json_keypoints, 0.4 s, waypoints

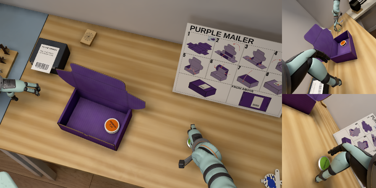R 536 -349 40, 2 -4 -100, 89 45 0, 75, tips 12 -5 105, 17 81 107, 3 84 105. L 474 242 172, 7 -12 -99, -52 84 -14, 65, tips 13 0 104, 17 -78 105, 3 -78 105. Base. Camera 132 -304 1346, 37 14 -92, 32 -95 -1
{"right": {"points": [533.6, -343.8, 159.9, 493.9, -370.6, 40.1, 578.6, -327.6, 40.0], "thumb": [12.3, -5.0, 104.8], "index": [17.4, 80.9, 106.7], "middle": [3.3, 84.2, 105.3]}, "left": {"points": [465.6, 256.1, 290.8, 451.8, 277.4, 166.0, 496.3, 205.7, 178.0], "thumb": [12.9, -0.2, 104.4], "index": [17.2, -78.0, 105.4], "middle": [3.1, -78.1, 105.0]}, "base": [0.0, 0.0, 0.000]}

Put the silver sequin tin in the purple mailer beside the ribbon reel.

{"right": {"points": [536.0, -357.6, 160.5, 495.8, -383.3, 40.6, 580.6, -340.3, 40.7], "thumb": [12.4, -4.8, 105.3], "index": [17.7, 83.6, 105.6], "middle": [3.5, 83.7, 105.3]}, "left": {"points": [465.5, 256.2, 290.9, 451.6, 277.5, 166.1, 496.2, 205.7, 178.0], "thumb": [13.0, -0.5, 104.8], "middle": [3.2, -78.0, 105.4]}}
